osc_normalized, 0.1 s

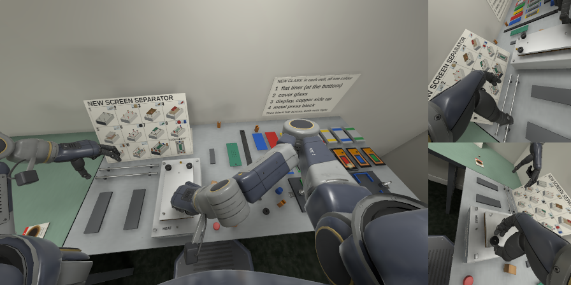R 232 65 128, 0 0 -100, 51 86 0, 23, tips 10 28 123, 25 64 125, 7 69 125, -10 42 56, -22 42 51. L 394 360 172, 0 0 -100, -65 76 0, 86, tips 15 4 125, 23 -97 126, 7 -97 125, -10 -40 66, -22 -39 60. Base. Head -6 52. Camera 108 -6 622, 62 -6 -78, -10 -99 0

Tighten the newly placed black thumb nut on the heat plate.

[-0.003, 0.003, 0.005, 0.000, 0.000, 0.000, 0.35, 0.007, -0.002, 0.002, 0.000, 0.000, 0.000, 0.000, 0.000, 0.000, 0.000, 0.000, 0.013, 0.000, -0.004, 0.010, 0.000, 0.000, 0.000, 0.000, 0.000, 0.000, -0.79, 0.000, 0.000, 0.000, 0.000, 0.000, 0.000, 0.000, 0.000, 0.000, 0.000, 0.000, 0.000, 0.000, 0.000, 0.000, 0.000, 0.000, 0.000, 0.000, 0.000]
